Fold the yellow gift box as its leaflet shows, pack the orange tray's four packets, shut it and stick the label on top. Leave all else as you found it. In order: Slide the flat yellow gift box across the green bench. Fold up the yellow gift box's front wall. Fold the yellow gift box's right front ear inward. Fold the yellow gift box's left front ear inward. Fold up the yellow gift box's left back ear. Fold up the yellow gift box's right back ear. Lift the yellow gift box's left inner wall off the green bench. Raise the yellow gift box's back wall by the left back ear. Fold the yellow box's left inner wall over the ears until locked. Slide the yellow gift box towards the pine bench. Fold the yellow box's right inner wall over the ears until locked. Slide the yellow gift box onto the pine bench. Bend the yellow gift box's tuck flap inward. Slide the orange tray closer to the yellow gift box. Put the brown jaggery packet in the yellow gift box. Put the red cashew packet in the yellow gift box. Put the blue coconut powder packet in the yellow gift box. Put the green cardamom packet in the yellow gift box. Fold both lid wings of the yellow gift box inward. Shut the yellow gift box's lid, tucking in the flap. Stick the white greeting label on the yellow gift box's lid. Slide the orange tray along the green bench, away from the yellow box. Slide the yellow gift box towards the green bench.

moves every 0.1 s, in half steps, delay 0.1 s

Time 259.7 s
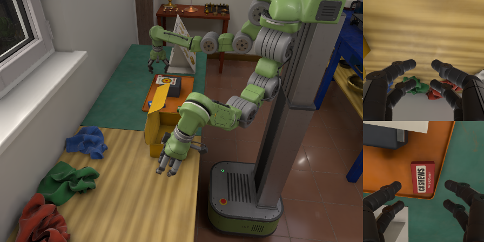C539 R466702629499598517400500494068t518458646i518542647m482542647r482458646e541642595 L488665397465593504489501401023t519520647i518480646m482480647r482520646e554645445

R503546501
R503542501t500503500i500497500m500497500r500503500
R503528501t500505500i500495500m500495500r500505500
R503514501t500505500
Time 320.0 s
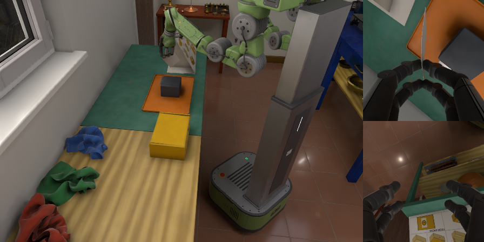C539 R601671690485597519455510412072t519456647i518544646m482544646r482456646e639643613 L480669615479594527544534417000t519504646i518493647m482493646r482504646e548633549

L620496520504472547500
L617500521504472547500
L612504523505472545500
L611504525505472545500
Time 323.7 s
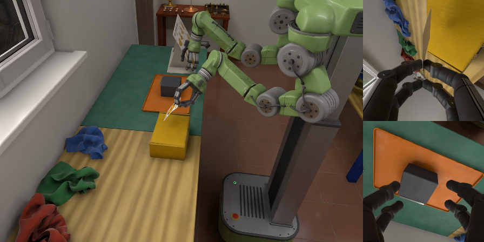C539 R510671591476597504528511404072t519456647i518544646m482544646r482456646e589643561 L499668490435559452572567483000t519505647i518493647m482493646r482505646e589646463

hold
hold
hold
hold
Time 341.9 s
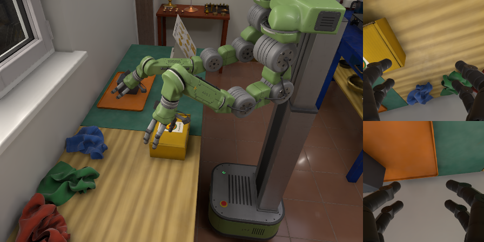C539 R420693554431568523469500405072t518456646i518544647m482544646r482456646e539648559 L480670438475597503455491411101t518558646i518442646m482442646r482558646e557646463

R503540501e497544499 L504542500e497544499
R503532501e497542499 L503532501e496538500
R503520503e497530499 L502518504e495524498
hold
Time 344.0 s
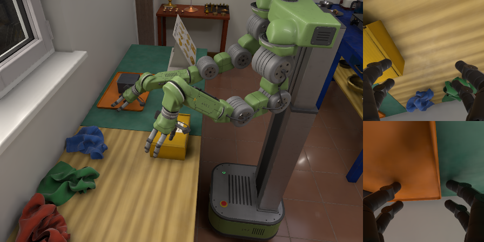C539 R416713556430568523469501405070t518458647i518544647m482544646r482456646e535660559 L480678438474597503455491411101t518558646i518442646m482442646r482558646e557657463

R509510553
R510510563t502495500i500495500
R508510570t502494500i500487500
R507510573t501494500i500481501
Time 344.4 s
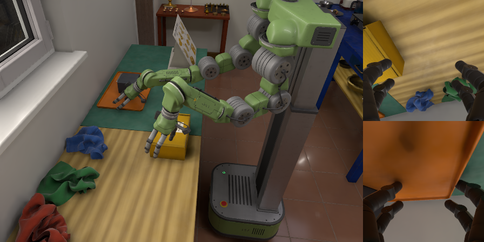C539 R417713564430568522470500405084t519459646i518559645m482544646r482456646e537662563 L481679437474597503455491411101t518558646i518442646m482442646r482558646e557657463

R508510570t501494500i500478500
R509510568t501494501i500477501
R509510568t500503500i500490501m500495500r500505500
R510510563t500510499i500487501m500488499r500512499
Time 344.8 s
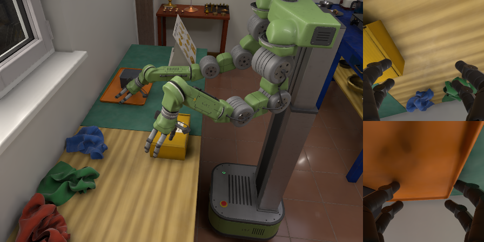C539 R418713577430568523469500405083t519455646i518554646m482544646r482456646e538663569 L480678438474597503455491411101t518558646i518442646m482442646r482558646e557657463

R510510559t500517498i500479500m500480497r500520497
R509510551t500517498i500472500m500480497r500520497
R507508543t500508500i500476502m500493500r500507500
R507508527t500499501i500482502m500504502r500495502
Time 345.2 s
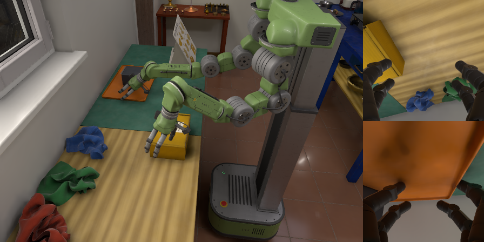C539 R419713587430568522469500405075t518467645i518558646m482527644r482474644e540664573 L480679438474597503455491411101t518558646i518442646m482442646r482558646e557657463

R506508515t500494501i500489501m500511502r500489502
Rt500493501i500493500m500511501r500489501
Rt501492501i500494500m500509500r500491500
R505508511t501492501i500495500m500507500r500493500
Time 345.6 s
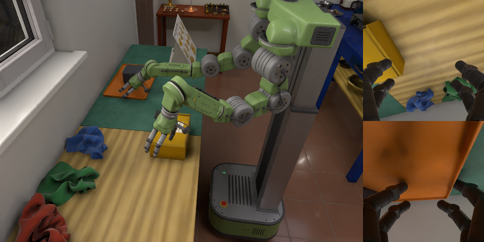C539 R419713590430568522469499405071t518467645i518554646m482533646r482467646e540664575 L480678438474597503455491411101t518558646i518442646m482442646r482558646e557657463

R507508525i500496501m500505501r500495500
R510510544m500504501r500496501
R511510561t500495501i500492501
R510510574i500487502m500502500r500498500
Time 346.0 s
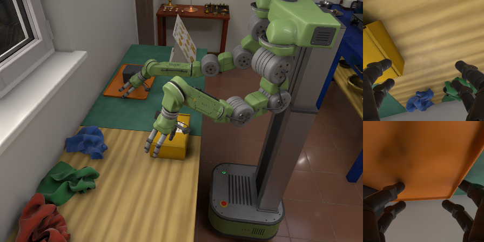C539 R419713593430568522469500405086t518463646i518565645m482540647r482460646e540665576 L480679438474597503455491411101t518558646i518442646m482442646r482558646e557657463

R511510582
R513508581500498500500
R512508580t501496501r500499500
R512508578
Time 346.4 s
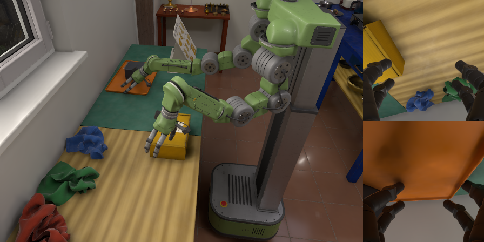C539 R421713607430568522470500405089t517462646i518566644m482542647r482459646e541664582 L480678438474597503455491411101t518558646i518442646m482442646r482558646e557657463

R512508578
R512510578499498498500i500486502
R512510578
R512510578
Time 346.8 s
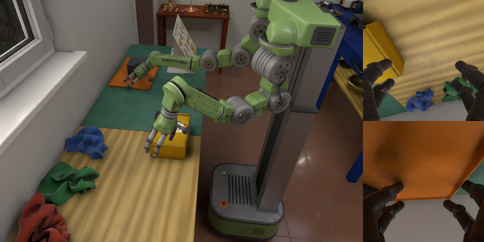C539 R422713622430568522471500404090t518461646i518567644m482542647r482458647e540663589 L480679438474597503455491411101t518558646i518442646m482442646r482558646e557657463

R513510577
R513510577500498500500
R513510577
R513508575
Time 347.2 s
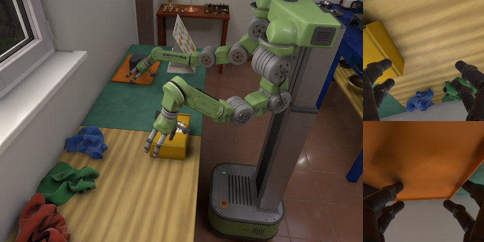C539 R423713636430568521471500404090t518461646i518567644m482542647r482458647e539661596 L480679438474597503455491411101t518558646i518442646m482442646r482558646e557657463

R512508562497498499500
R509508546
R509510527
R507510512i500486503
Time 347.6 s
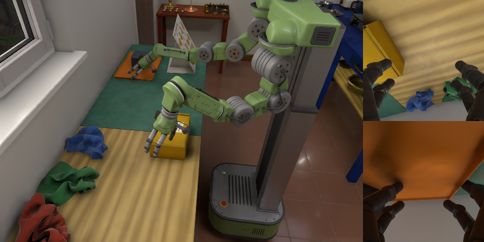C539 R424713648430568521472500404090t518460646i518567644m482542647r482458647e537657602 L480678438474597503455491411101t518558646i518442646m482442646r482558646e557657463

hold
hold
R505508517499498498500
R505508526499496498500i500485503m500499500r500501500
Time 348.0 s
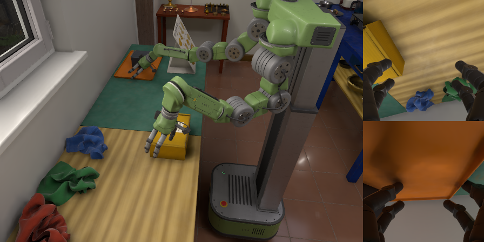C539 R424713649430568521472500404090t518460646i518567644m482542647r482458647e537657603 L480679438474597503455491411101t518558646i518442646m482442646r482558646e557657463

R506508524t501498500
R506508515498498501500t501499500i500481503m500498500r500502500
Rt501502500i500479503m500496500r500505500
Rt501503500i500477503m500494500r500506500
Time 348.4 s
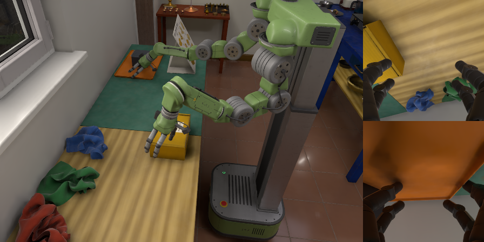C539 R424713652429568520474500404092t518460646i518568644m482541647r482459647e536656605 L480679438475597503455491411101t518558646i518442646m482442646r482558646e557657463

Rt501502500i500479503m500497500r500503500
R505502502t500501500i500481503m500500499r500499500
R506494498i500482503m500503500r500497500 L503500503499504503500
R506482482t501500500i500484503r500497500 L506510504498526510500
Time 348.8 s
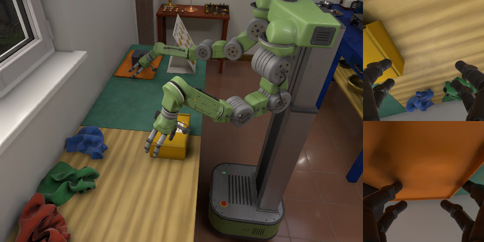C539 R424713651429568519474500404092t518460646i518567644m482537646r482463647e536656605 L480679438475597503455491411101t518558646i518442646m482442646r482558646e557657463

R511466469m500503500r500497500 L510520502496552517500
R521444463t500496500i500481501m500505500r500495500 L512524497496564521500
R531432461t500495500i500489500m500506500r500494500 L511526495497564523500
R542434456499498498500t500490500i500500499m500510500r500490500 L509528496497564523500
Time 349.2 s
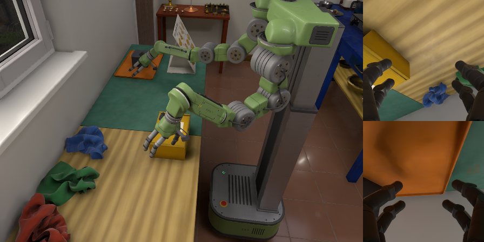C539 R427707646430568519474500404076t519459646i518551647m482541646r482459647e541659601 L481682439467594511431483430101t518558646i518442646m482442646r482558646e560664463

R552444449499494494500t500486500i500510500m500514500r500486500e522508484 L507528497496564521500e512524493
R563454445498492490500t500487500i500512500m500513500r500487500 L508528499496564521500
R571458441497492488500t500492500 L509530501496562521500
R573462438497490488500i500504500 L509536505497554512500
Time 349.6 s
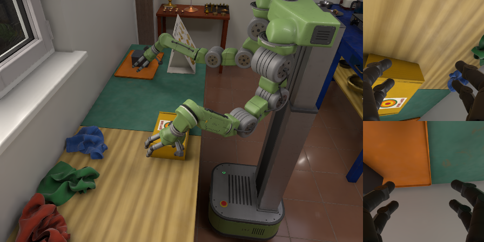C539 R437695636432571517477500403093t519445646i518554647m482554647r482446647e550662594 L482688438460588526410469469101t518558646i518442646m482442646r482558646e563670461

R571460437497490488500 L505544511496542502500
R571462437496490486500 L502556521497528488500
R572462439496490486500 L501566528497516477500
R572462439496490486500 L503570532497510473500
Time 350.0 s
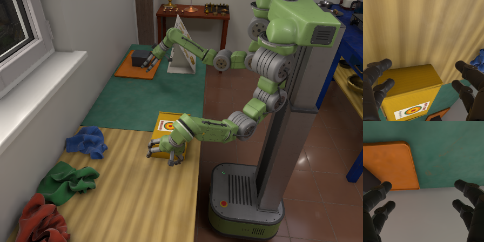C539 R453687622437577511483501402100t519442646i518558647m482558647r482442647e560663588 L484698441469588536406467500101t518558646i518442646m482442646r482558646e561673459

R569464442496490486500 L503564532495508474500
R545476463 L502538519497506484500
R516492487498496496500
L503498501
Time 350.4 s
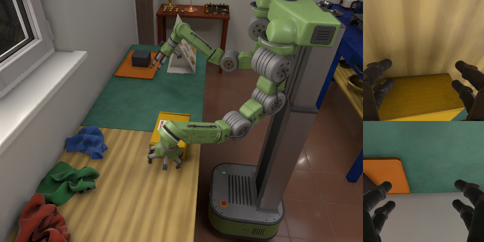C539 R466680611442581507488500401100t519442646i518558647m482558647r482442647e568661584 L484711447488592536402484507101t518558646i518442646m482442646r482558646e557674460

R503500501
hold
hold
L502498499
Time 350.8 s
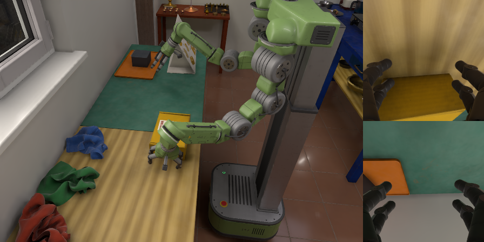C539 R466680611443582506489500401100t519442646i518558647m482558647r482442647e568661584 L484711447488592536402484507101t518558646i518442646m482442646r482558646e557674460

R502498499
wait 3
L504500514498504501500
L506502528500510500500
R503498501 L507502541
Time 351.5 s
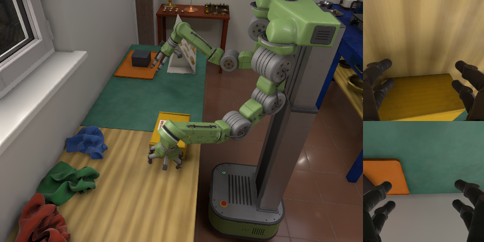C539 R466680611443582506489500401100t519442646i518558647m482558647r482442647e568661584 L484712448488593536402484509101t518558646i518442646m482442646r482558646e557674461

L508500549500502500500
L510500559
L510500570
L510498574
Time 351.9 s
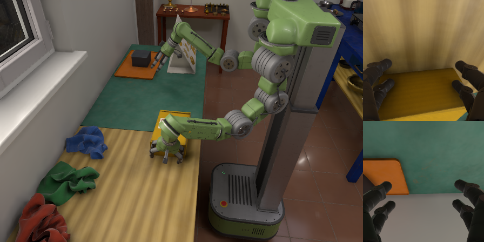C539 R466680610443582506489500401100t519442646i518558647m482558647r482442647e568661584 L486712457489593535402484512101t518558646i518442646m482442646r482558646e560675465

L510498574
L510500574m500500501
L511500571
L511500571
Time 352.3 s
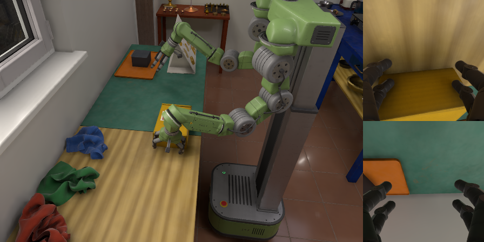C539 R466680611443582506489500401100t519442646i518558647m482558647r482442647e568661584 L487712471489593535402484512101t518558646i518442647m482442646r482558646e565677470

L511500571
L512500573m500501500
L511500571
L508498570
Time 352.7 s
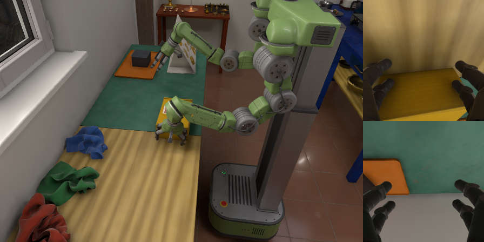C539 R466680611443582506489500401100t519442646i518558647m482558647r482442647e568661584 L489712486489593536402484512101t518558646i518442647m482441647r482558646e569678473

L509498568m500501500
L509500553
L506500534
L504500520r500499501
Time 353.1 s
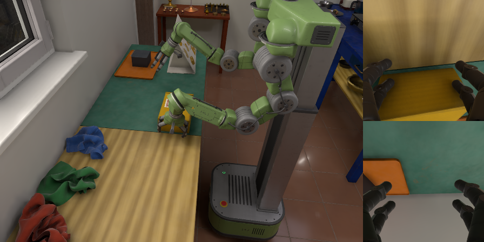C539 R466680611443582506489500401100t519442646i518558647m482558647r482442647e568661584 L491712498489593535402484512101t518558646i518442647m482442647r482558646e571678476

hold
hold
hold
L500494480503496512500r500499500
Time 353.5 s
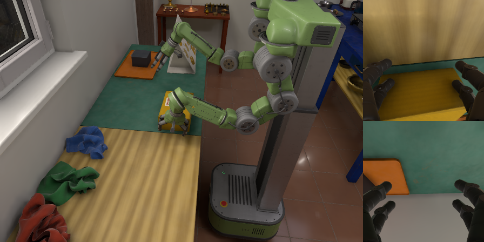C539 R466680611443582506489500401100t519442646i518558647m482558647r482442647e568661584 L491712500489593536402484512101t518558646i518442646m482442647r482558647e571679476

L497484458505492522500e532520493
Re500496500 L491468447503492523500e517514495
L481450450503494518500
L470436450502494514500
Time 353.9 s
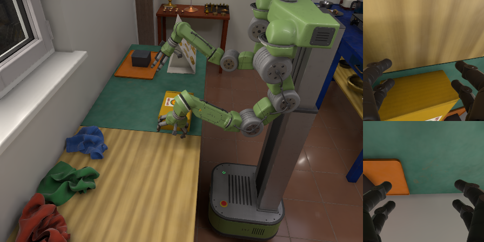C539 R466680611443582506489500401100t519442646i518558647m482558647r482442647e568661584 L489707492475589538405470507101t518558646i518442646m482442647r482557647e576681475

L466432451501494513500r500501500
L465428454502496510500
R502498499 L465428454502496510500
L467426453501496513500
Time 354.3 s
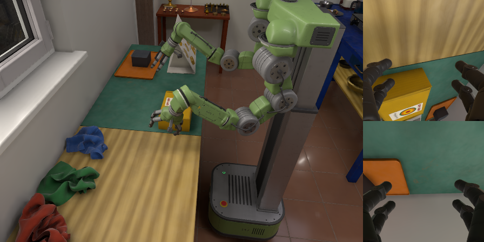C539 R466680611443582506489500401100t519442646i518558647m482558647r482442647e568661584 L481692482466586538408462503101t518558646i518442647m482442647r482558647e569677473

L470432456501496513500
L482456473
hold
hold
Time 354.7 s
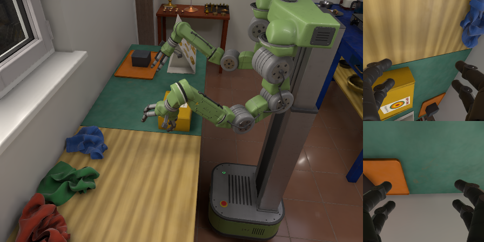C539 R466680611443582506489500401100t519442646i518558647m482558647r482442647e568661584 L476681474460583538410456500101t518558646i518442646m482442647r482558647e562672469

hold
hold
hold
hold
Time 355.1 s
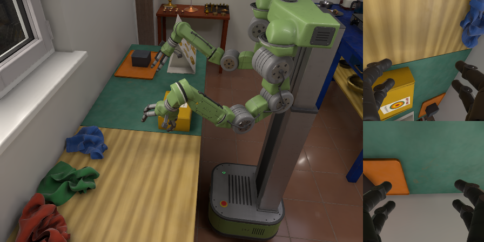C539 R466680611443582506489500401100t519442646i518558647m482558647r482442647e568661584 L476681475459583538410456500101t518558646i518442647m482442647r482558647e562672469

hold
hold
hold
hold
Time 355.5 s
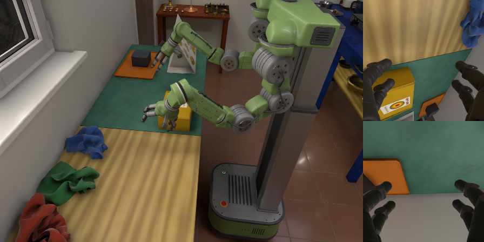C539 R466680611443582506489500401100t519442646i518558647m482558647r482442647e568661584 L476681475459583538410456500101t518558646i518442647m482442647r482558647e562672469

hold
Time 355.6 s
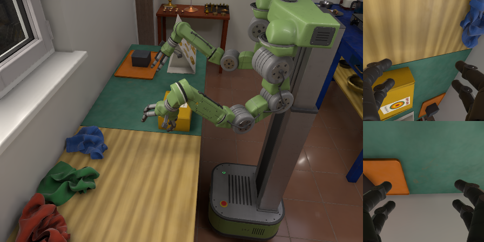C539 R466680611443582506489500401100t519442646i518558647m482558647r482442647e568661584 L476681475459583538410456500101t518558646i518442647m482442647r482558647e562672469

hold
hold
L502498499
done
